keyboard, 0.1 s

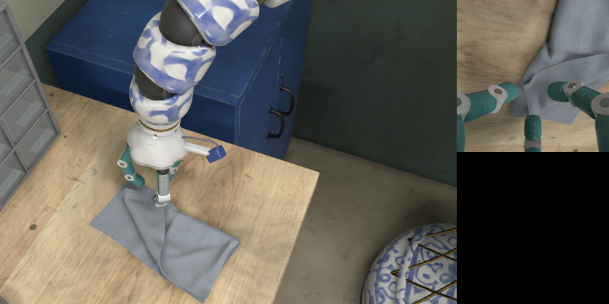R -121 707 466, -15 99 -5, -67 -14 -73, 34, tips 0 -26 146, 22 13 147, -22 12 147. Camera 760, 0 80 60, 100 0 0

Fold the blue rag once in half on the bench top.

> f3 x1
